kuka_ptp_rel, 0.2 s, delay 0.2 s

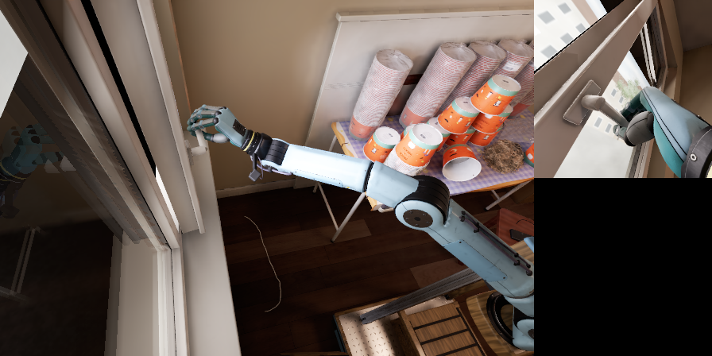R joints 44 63 4 44 153 44 -152, 978 -661 1353, 90 -37 -22, 19 -13 97, 4, tips 15 31 123, 20 46 124, 4 52 127, -13 58 121, -28 49 109. Torso joints 737. Camera 954 -105 1890, -20 -55 -81, -97 23 8

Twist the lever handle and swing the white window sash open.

PTP_REL {A1 2.90, A2 0.07, A3 -0.69, A4 -0.17, A5 -5.96, A6 4.41, A7 7.17}
GRIP(0.0)
